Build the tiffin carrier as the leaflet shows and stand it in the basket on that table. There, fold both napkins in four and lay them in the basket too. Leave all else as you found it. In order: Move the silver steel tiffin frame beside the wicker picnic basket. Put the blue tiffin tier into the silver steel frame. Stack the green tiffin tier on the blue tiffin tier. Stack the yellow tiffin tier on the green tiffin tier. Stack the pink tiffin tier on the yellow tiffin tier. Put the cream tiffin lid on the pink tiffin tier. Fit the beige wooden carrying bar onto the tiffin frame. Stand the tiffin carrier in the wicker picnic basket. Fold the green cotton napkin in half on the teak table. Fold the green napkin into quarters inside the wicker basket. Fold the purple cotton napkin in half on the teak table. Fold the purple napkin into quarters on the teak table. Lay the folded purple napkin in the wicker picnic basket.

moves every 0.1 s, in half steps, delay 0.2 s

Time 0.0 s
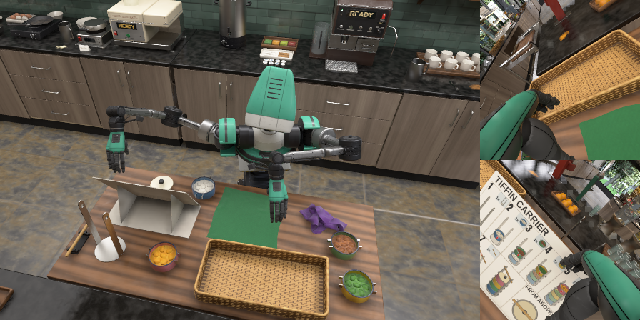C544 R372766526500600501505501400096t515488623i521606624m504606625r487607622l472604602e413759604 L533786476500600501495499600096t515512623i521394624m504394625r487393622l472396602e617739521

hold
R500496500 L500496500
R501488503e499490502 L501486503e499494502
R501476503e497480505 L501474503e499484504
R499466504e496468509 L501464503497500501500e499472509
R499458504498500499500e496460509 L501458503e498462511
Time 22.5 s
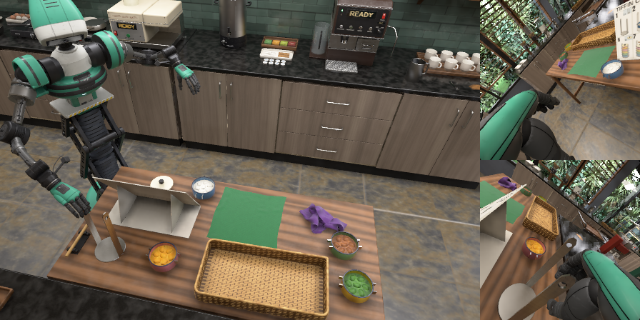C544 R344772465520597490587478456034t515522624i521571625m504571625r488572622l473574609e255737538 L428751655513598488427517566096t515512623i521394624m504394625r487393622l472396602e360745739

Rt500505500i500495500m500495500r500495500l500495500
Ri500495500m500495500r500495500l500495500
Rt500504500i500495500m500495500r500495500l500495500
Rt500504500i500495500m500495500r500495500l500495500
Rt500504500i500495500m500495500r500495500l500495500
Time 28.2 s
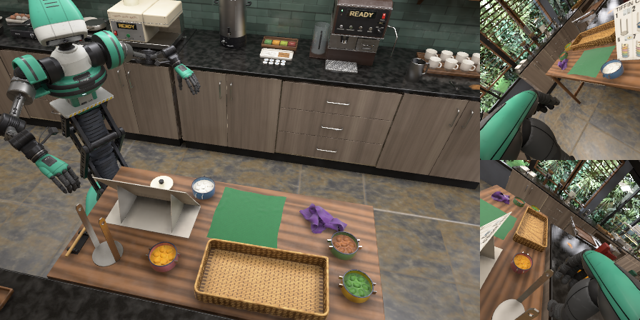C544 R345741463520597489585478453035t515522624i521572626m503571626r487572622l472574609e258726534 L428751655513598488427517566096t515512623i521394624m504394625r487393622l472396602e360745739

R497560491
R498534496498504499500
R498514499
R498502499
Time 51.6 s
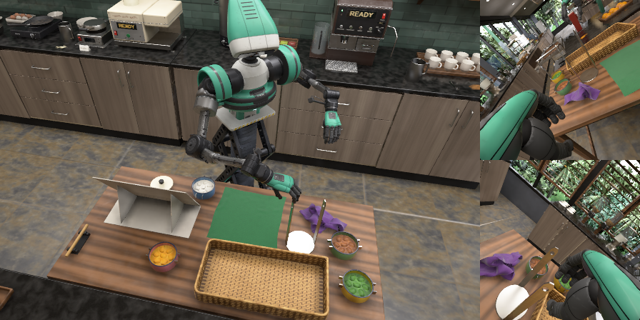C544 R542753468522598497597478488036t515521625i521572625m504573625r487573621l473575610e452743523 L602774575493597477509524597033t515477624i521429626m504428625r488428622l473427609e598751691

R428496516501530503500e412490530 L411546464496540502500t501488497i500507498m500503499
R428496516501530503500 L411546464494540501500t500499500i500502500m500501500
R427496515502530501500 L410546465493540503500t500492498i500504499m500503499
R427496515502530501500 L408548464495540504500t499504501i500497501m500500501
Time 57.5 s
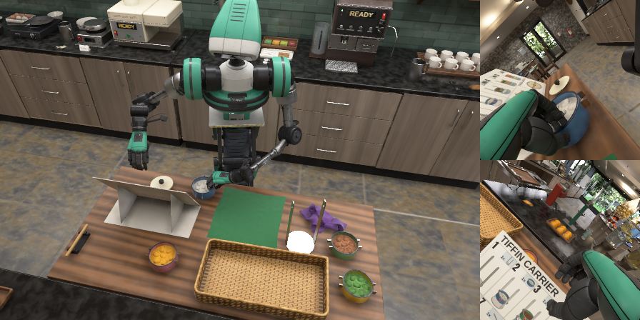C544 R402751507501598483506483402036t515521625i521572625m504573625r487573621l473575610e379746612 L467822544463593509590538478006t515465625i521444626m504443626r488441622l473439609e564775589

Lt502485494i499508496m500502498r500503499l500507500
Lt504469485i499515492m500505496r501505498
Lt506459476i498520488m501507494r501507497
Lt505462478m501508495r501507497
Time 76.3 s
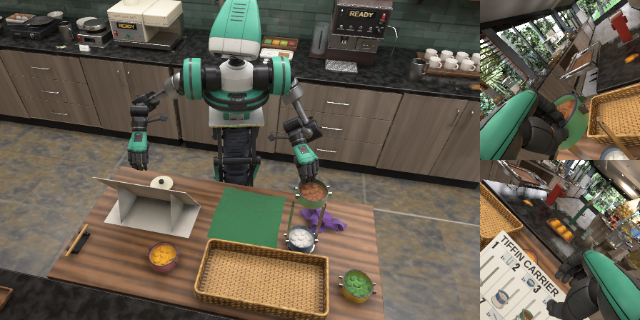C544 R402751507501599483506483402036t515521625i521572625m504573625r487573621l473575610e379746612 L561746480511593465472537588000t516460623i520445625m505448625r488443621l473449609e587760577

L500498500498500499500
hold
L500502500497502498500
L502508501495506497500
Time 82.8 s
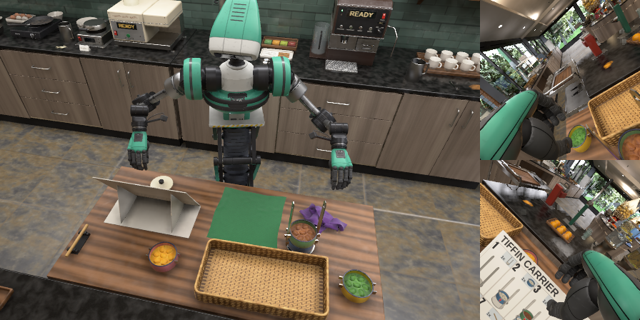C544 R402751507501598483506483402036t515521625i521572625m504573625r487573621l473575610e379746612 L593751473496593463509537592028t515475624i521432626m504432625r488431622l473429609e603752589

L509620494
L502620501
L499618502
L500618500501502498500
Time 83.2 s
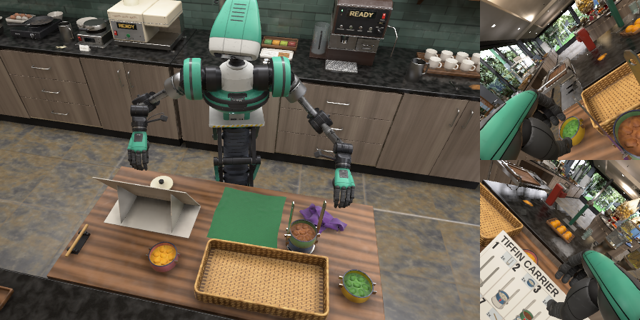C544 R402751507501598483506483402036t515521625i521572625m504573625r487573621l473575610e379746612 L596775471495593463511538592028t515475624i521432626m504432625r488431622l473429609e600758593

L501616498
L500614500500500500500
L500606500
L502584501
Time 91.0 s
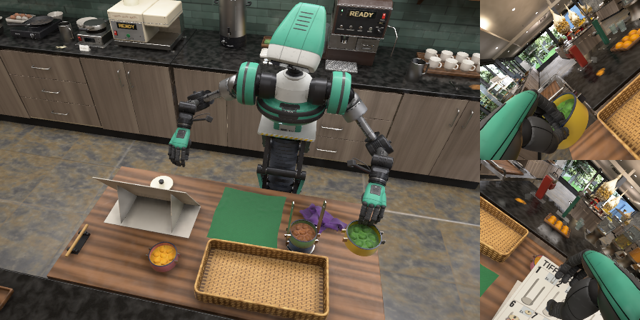C544 R442751512496599483480483404036t515521625i521572625m504573625r487573621l473575610e447746620 L603748437486593466535537586000t517458623i521445626m505447625r488443621l473449609e656753538

L401494553
L401496553
L400498555
L400498555499502502500t500467482
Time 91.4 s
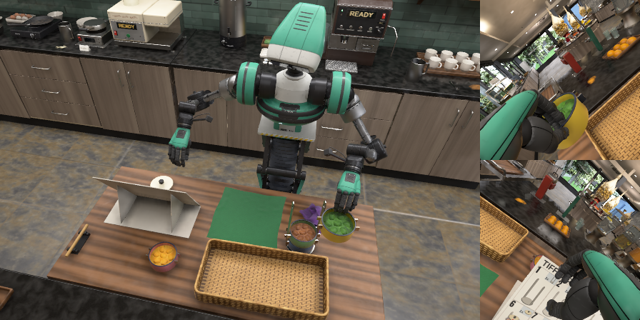C544 R442751512496599483480483404036t515521625i521572625m504573625r487573621l473575610e447746620 L583746448486593466535537586000t517458623i521445626m505447625r488443621l473449609e649757535

L401498556
L402500555
L401498553
L401498553
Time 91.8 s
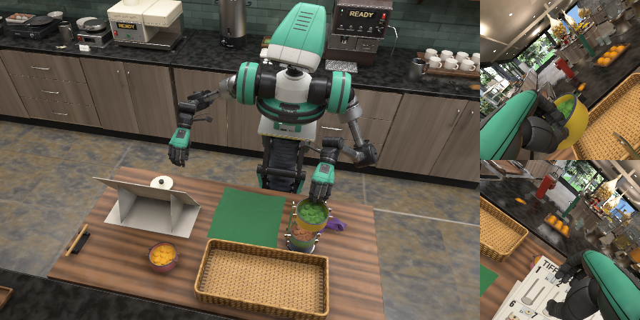C544 R442751512496599483480483404036t515521625i521572625m504573625r487573621l473575610e447746619 L562746460485593466535537586000t516459623i521445626m505447625r488443621l473449609e637761532

L404498553
L410498550
L429498541
L449498528
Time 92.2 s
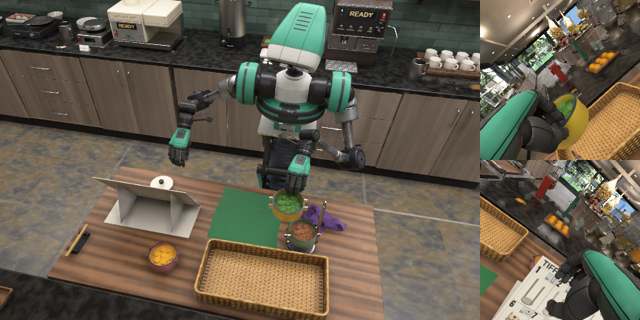C544 R442751512496599483480483404036t515521625i521572625m504573625r487573621l473575610e447746619 L542746471486593466536537586000t516459623i521445626m505447625r488443621l473449609e622763529

L473498515
hold
hold
Lt499467482m499509495
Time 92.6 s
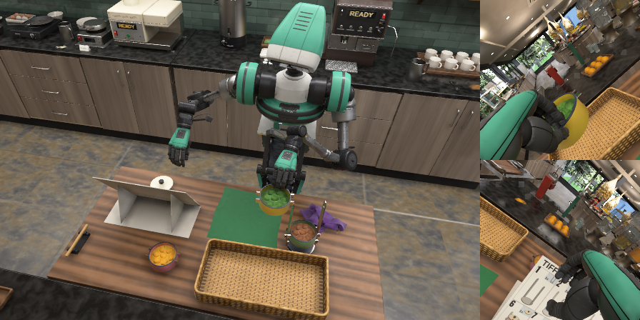C544 R442751512496599483480483404036t515521625i521572625m504573625r487573621l473575610e447746620 L535746474485593466536537586000t516459623i521445626m505447625r488443621l473449609e616763528

hold
hold
Li498526486 B499500504
B496501518
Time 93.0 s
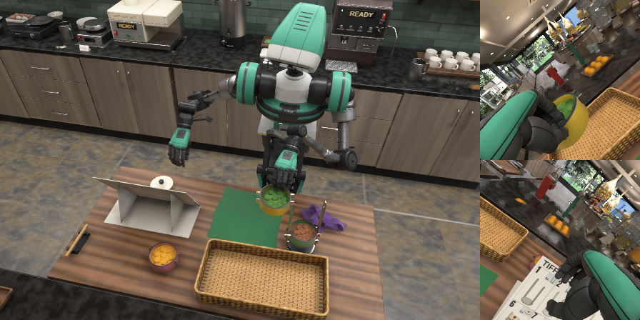C544 R442751512496599483480483404036t515521625i521572625m504573625r487573621l473575610e447746619 L535746474485593466536537586000t516459623i521445626m503447625r488442621l473449609e616763528

L502498501 B491501536
B488501552
B486501560
B485501562
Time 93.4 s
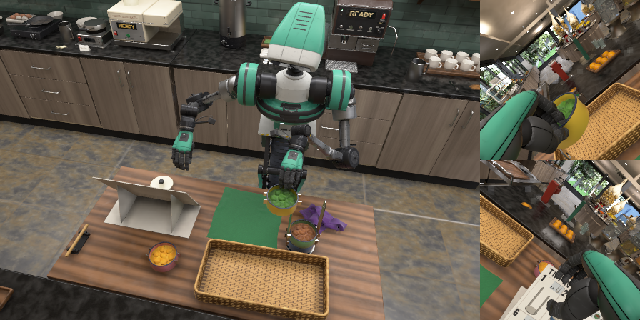C544 R451751504498599483489483402036t515521625i521572625m504573625r487573621l473575610e446746612 L547746475489593465528537589000t516459623i521445625m503447625r488442621l473449609e623763537

B486501555
B490500543
B495500524
Lt498467482m502509495
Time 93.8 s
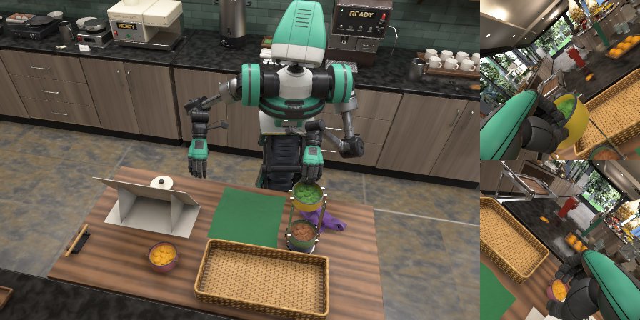C544 R467751494501598483504483402036t515521625i521572625m504573625r487573621l473575610e445746599 L566746481494593463513537592000t516459623i521445626m503447625r488442621l473449609e632763552

hold
hold
hold
hold
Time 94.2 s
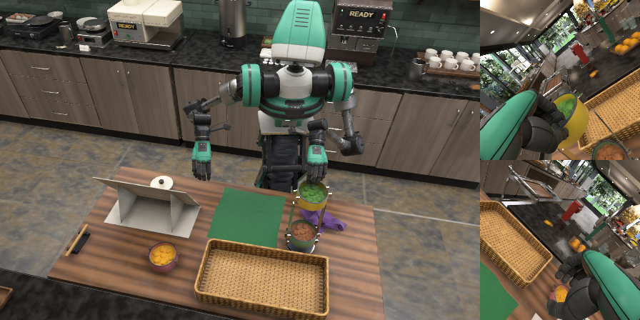C544 R468751493501599483506483402036t515521625i521572625m504573625r487573621l473575610e445746598 L568746480495593463512537592000t516459623i521446625m505447625r488442621l473449609e632763554

hold
hold
hold
L502502501497504501500
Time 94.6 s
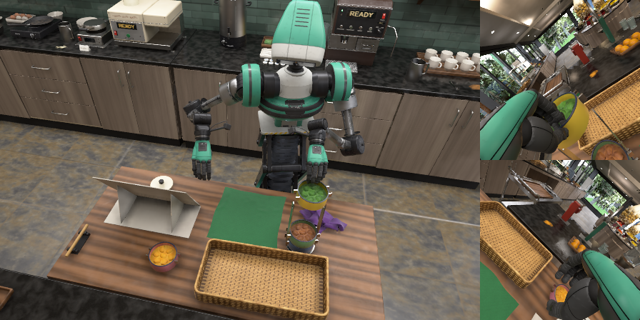C544 R468751493501598483506483402036t515521625i521572625m504573625r487573621l473575610e445746598 L568746481495593463512537592000t516459623i521446625m505447625r488442621l473449609e632763554

L503504502496508499500
L503506502496510499500
L503508502496510499500
L504508501496510499500
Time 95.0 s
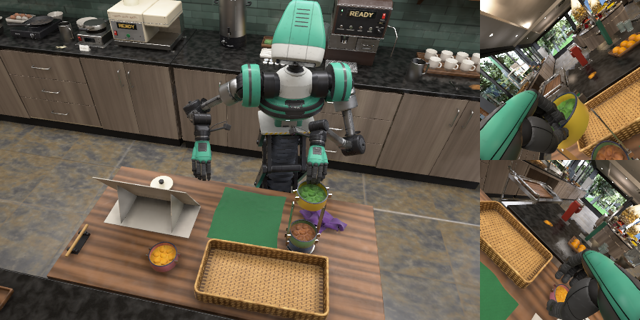C544 R468751493501599483506483402036t515521625i521572625m504573625r487573621l473575610e445746598 L568747481493592462516539591000t516459623i521446625m505447625r488442621l473449609e635764555

L503510499496510499500
L503522499
L502534501497504501500t498468483r500505498
L501540503
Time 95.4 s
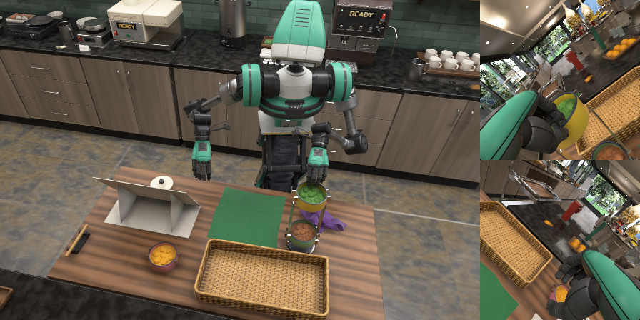C544 R468751493501599483506483402036t515521625i521572625m504573625r487573621l473575610e445746598 L569750480491591460522541589000t516459623i521446625m505447625r488442621l473449609e638765559

L501542503
L500542500
L500542500
L500554500
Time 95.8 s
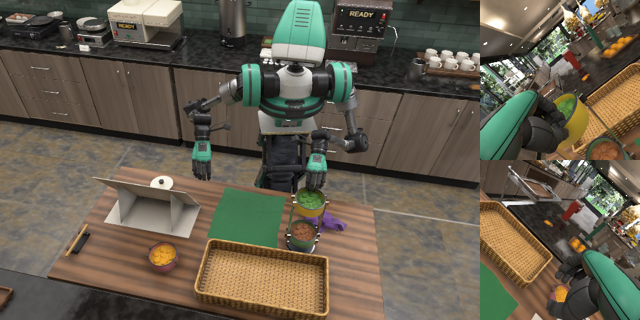C544 R468751493501598483506483402036t515521625i521572625m504573625r487573621l473575610e445746598 L569759481491591460523541588000t516459623i521446625m505447625r488442621l473449609e640767564

L500568500
L500586500
L502594501
L502598501e508510534
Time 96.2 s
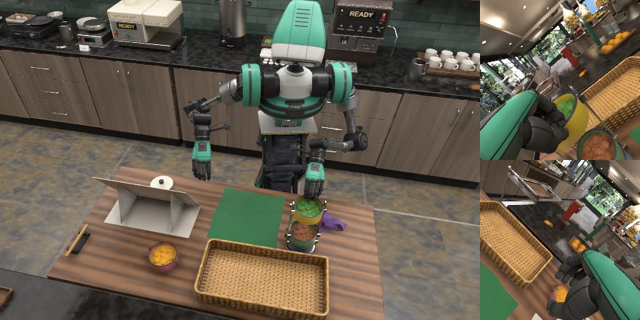C544 R468751493501598483506483402036t515521625i521572625m504573625r487573621l473575610e445746598 L568773481491591460523541588000t516459624i521446625m505447625r488443621l473449609e642770571

L500592500
L500572500
L500550500t497468483i498526486m500508496
L499532502
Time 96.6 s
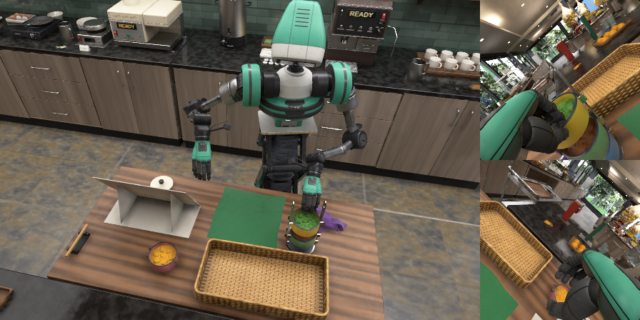C544 R468751493501599483506483402036t515521625i521572625m504573625r487573621l473575610e445746598 L569792481491591460523541588000t516459624i521446625m505447625r488442621l473449609e643772577

L499524502
L502512501
hold
hold
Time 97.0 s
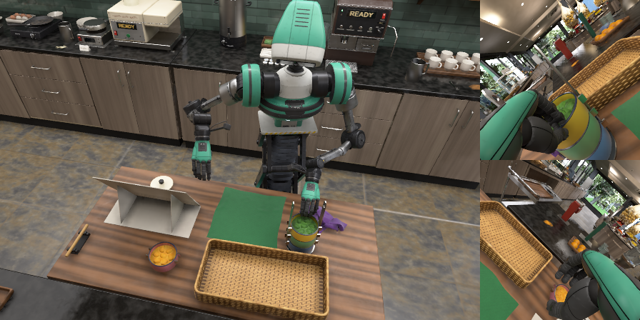C544 R468751493501598483506483402036t515521625i521572625m504573625r487573621l473575610e445746598 L568798481491591460523542588000t515459623i520446625m504447625r488442621l473449609e642773579

L500502500
L500498500
hold
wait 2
Li498527485r501506498
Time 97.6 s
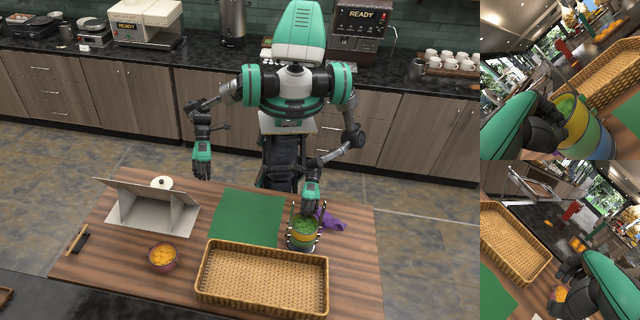C544 R468751493501599483506483402036t515521625i521572625m504573625r487573621l473575610e445746598 L569797481491591460522541588000t515459623i520446625m504447625r488442621l473449609e642773579

hold
hold
hold
Lt499470485i498525487m500507496
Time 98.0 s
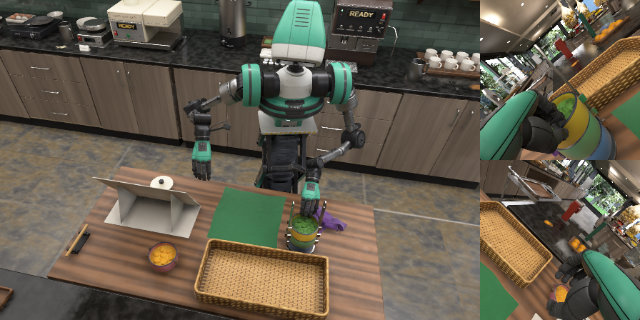C544 R468751493501598483506483402036t515521625i521572625m504573625r487573621l473575610e445746598 L569797481491591460522541588000t515459623i521446625m504447625r488442621l473449609e642773579

L500500500500500500500t498485494i499513495m500504498r500503499
Lt500501500i501500500m501500500r500499500
Li500499500m500499500l500499500
Lt499501500i500499500m500498500r500498500l500498500
Lt499501500i500499500m500498500r500498500l500497500
Lt499503500i500498500m500497500r500497500l500496500
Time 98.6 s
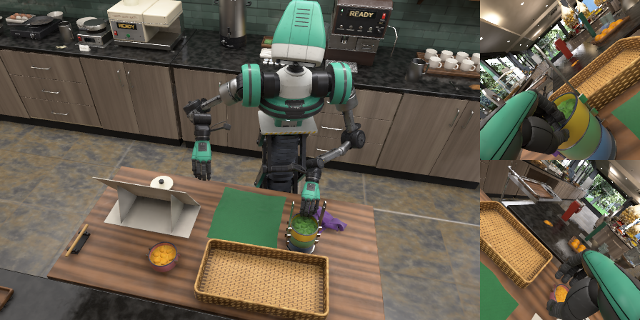C544 R468751493501598483506483402036t515521625i521572625m504573625r487573621l473575610e445746598 L569797481491591460522541588002t516462624i521444626m504446626r488441621l473448609e642773579

Lt499510500i500491499m500491500r500491500l499488500
Lt499514500i500485499m500488500r500490500l499486500
Lt500510500i500489499l500491500
Li500496500r499498500l500492500
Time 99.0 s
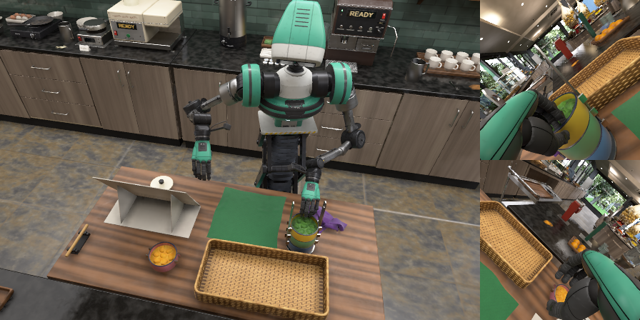C544 R468751493501598483506483402036t515521625i521572625m504573625r487573621l473575610e445746598 L569798481491591460522541588013t515467624i521438626m504439625r488435621l472440609e642773579

Lr499501500
hold
hold
hold
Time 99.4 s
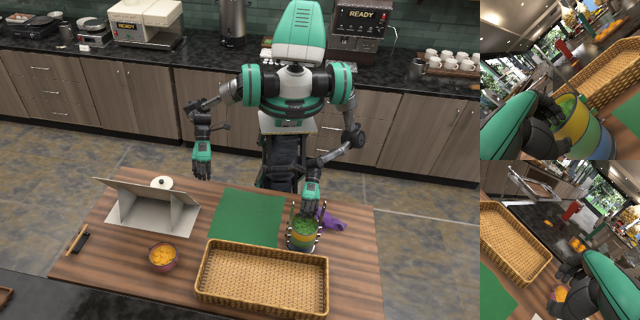C544 R468751493501598483506483402036t515521625i521572625m504573625r487573621l473575610e445746598 L569798481491591460522541588028t515475624i521431625m505432625r487431621l472430609e642773579

R496508488500504500500t500504500i500496500m500497500r500497500l500498500 L500478500
R491518474499508502500t500505499i500498499m500499500r500496500l500496500 L501456506
R485528458496514502500t501516496i500492498m500496499 L508444527
R482536449496516502500t500501500i500499500m499500500 L514444553
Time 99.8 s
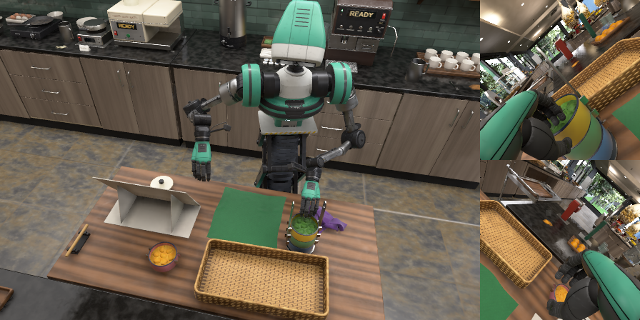C544 R467753491500598483503483402031t515524624i521570625m504571625r487571621l472573610e444745597 L569793481491591460522541588028t515475624i521431625m505432625r487431621l472429609e643772578

R479540442496518502500t501509498i500495499m500498499 L528442572
R478542439496520502500t499493502i500502501m500499501 L541442574503498499500
R478542437494522501500t500503500i500499500m500499500 L568448549506494499500e561472527
R478544437493522503500t499493502i500503501m500499501 L590456518508492498500
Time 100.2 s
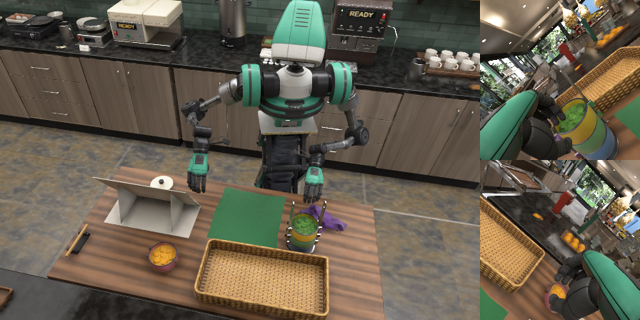C544 R463761479497598481491481402020t516532623i521566624m504569624r487569621l472571610e443742590 L574781494491591460522541588028t515475624i521431625m505432625r487431621l472429609e650771585

R477548438493522503500t500496501 L602462492508492498500
R474552442493522503500 L607466481508490498500
R471554446493524503500 L607466481508490498500
R471556451493526503500 L607466486510490500500
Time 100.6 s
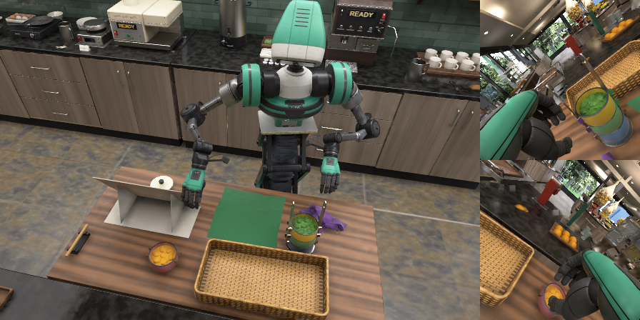C544 R458771466492597478476477406027t515526625i521568625m504568625r487569621l472571610e445745581 L594773495494593464517536592028t515475624i521431625m505432625r487431621l472429609e664762588

R469560457493528503500 L608466491510490500500
R468564461495528504500 L607466495508490498500
R466566468495530504500 L607466503507490500500e559418538
R465568474492530504500 L605466509507490500500e553414546
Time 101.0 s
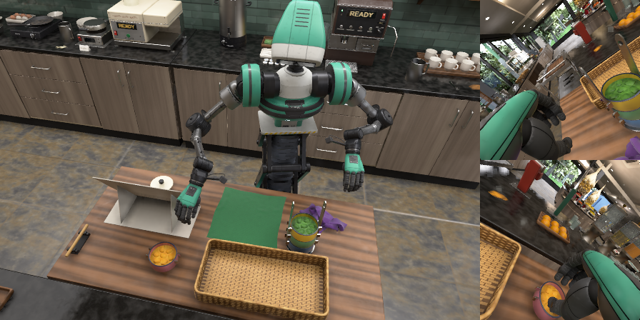C544 R451783456486596477459473413028t515526625i521568625m504568625r487569621l472571610e452752573 L617766492496595470510530595028t515475624i521431625m505432625r487431621l472429609e677749592

R462570481492532504500 L602466517508490498500e539428553
R460570487492532504500 L600466524508490498500e515464556
R461570493492532504500 L601466530508490498500
R461570497495532504500 L604468532508490498500
